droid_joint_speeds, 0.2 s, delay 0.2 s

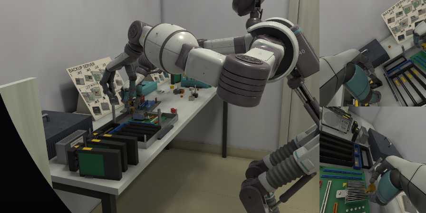R joints 115 26 -88 103 67 -52 21, 718 147 854, 5 4 -100, 50 86 6, 14, tips 16 34 153, 29 81 155, 9 55 87. L joints 144 93 -96 127 77 -71 35, 591 459 1016, 1 0 -100, -100 1 -1, 63, tips 22 -17 153, 30 -99 154, 6 -100 154. Torso joints 337. Base. Camera -33 1528 1325, 38 -88 -29, -92 -39 -4

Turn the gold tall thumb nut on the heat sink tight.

[0.00, 0.00, 0.00, 0.00, 0.00, 0.00, 0.00, 1.00, 0.023, 0.023, -0.002, -0.014, -0.025, -0.007, 0.000, 0.000, 0.000, 0.00, 0.00, 0.00, 0.00, 0.00, 0.00, 0.00, 0.47, 0.000, 0.000, 0.000, 0.000, 0.000, 0.000, 0.000, 0.000, 0.000, 0.000, 0.000, 0.000, 0.00]
